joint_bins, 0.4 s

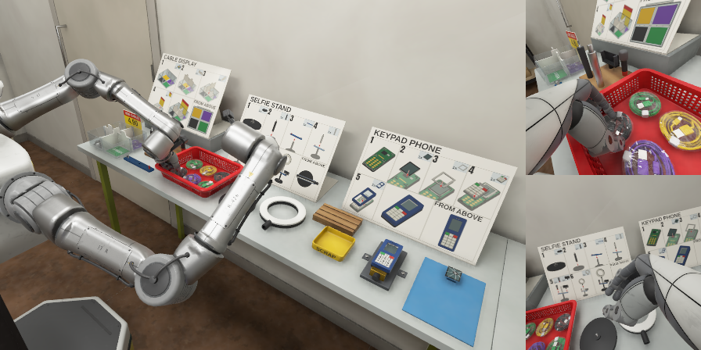R joints 11 81 34 86 -84 81 -140, 532 -533 239, 31 64 -71, 90 -44 0, 16, tips 16 35 134, 26 67 135, 7 67 135, -11 43 71. L joints 122 7 -104 75 -88 89 -15, 575 -149 20, 40 -15 -91, -35 -94 0, 21, tips 14 -25 134, 17 -77 135, 7 -48 80, -11 -43 71. Torso joints 536. Base. Camera -169 -1055 705, 70 48 -52, 59 -80 5

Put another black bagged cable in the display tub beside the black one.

128 128 128 128 128 128 128 38 128 128 128 128 128 128 128 128 128 128 128 128 128 128 128 128 128 128 128 37 129 124 128 128 130 128 128 128 128 128 128 128 128 128 128 128
